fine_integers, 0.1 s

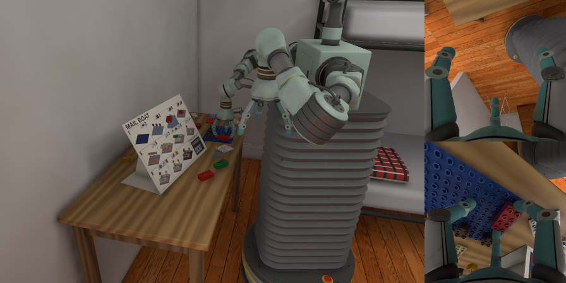R 369 -331 29, 1 -1 -100, 24 97 -1, 74, tips 0 -47 147, 36 24 146, -36 25 146. L 301 286 343, 0 0 -100, 0 -100 0, 142, tips 0 82 147, 71 -41 147, -71 -41 147. Base. Camera 482 1143 714, -3 -90 -44, -100 2 2
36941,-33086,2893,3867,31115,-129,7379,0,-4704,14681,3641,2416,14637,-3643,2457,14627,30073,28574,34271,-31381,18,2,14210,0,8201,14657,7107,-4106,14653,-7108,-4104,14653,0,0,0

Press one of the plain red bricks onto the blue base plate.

36937,-33285,2951,3872,31166,-251,6327,0,-5580,14654,1041,3016,14037,-943,3057,13927,30058,28591,34279,-31391,16,-13,14210,0,8202,14656,7108,-4107,14653,-7108,-4104,14653,2,3,4
